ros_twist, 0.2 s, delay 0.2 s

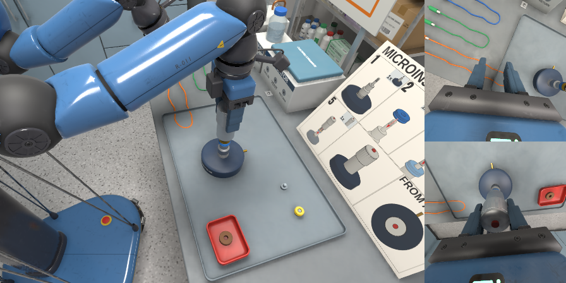R 572 87 169, 0 0 -100, 35 -94 0, 46. L 468 298 167, 44 27 -86, 52 -85 0, 37. Camera 521 -291 564, 4 62 -79, 100 -1 4

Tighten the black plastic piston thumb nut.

right_twist: {linear: {x: 0.002, y: -0.004, z: -0.052}, angular: {x: 0.00, y: 0.00, z: 0.00}}
right_gripper: {position: 0.036}
left_twist: {linear: {x: 0.000, y: 0.000, z: 0.000}, angular: {x: 0.00, y: 0.00, z: 0.00}}
left_gripper: {position: 0.037}
